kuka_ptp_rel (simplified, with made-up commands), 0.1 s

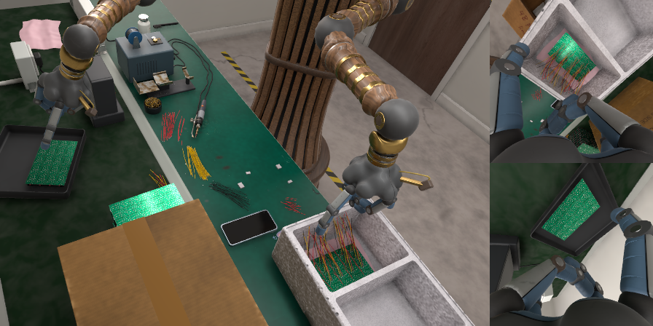R joints 54 81 -79 66 53 -92 80, 827 -654 175, 13 -39 -91, 28 -87 41, 0, tips 0 34 116, 105 0 179, 0 -6 142, -104 0 179. L joints -30 90 80 56 -87 -89 -166, 916 218 244, 12 10 -99, 76 63 16, 0, tips 0 -34 116, 109 0 180, 0 5 142, -110 0 179. Torso joints 236. Camera 1501 -29 962, -67 -6 -74, -25 96 14

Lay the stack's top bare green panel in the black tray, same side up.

END
